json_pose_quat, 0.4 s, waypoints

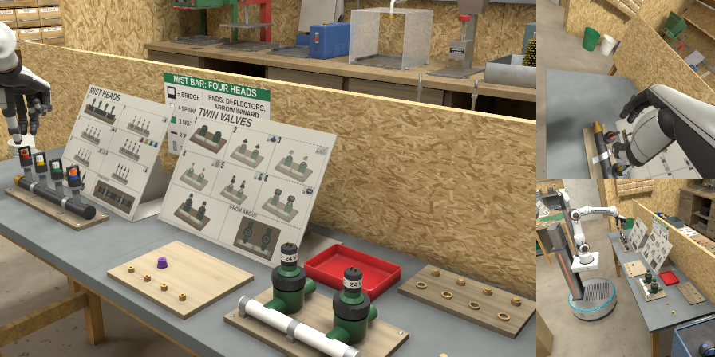R 502 301 179, 0 1 -100, 59 80 1, 58, tips 21 27 177, 34 106 178, 9 106 177, -14 57 94, -30 56 84. Base. Camera 95 -1225 581, 59 73 -35, 77 -63 0
{"arm": {"position": [0.502, 0.301, 0.179], "rotation": [0.001, 0.313, 0.950, 0.004], "gripper": 0.058, "thumb": [0.021, 0.027, 0.177], "index": [0.034, 0.106, 0.178], "middle": [0.009, 0.106, 0.177], "ring": [-0.014, 0.057, 0.094], "little": [-0.030, 0.056, 0.084]}, "base": [0.000, 0.000, 0.000]}

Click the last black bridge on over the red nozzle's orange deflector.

{"arm": {"position": [0.545, 0.302, 0.225], "rotation": [-0.001, 0.313, 0.950, 0.003], "gripper": 0.060, "thumb": [0.021, 0.026, 0.177], "index": [0.034, 0.107, 0.178], "middle": [0.009, 0.108, 0.177], "little": [-0.030, 0.055, 0.084]}}
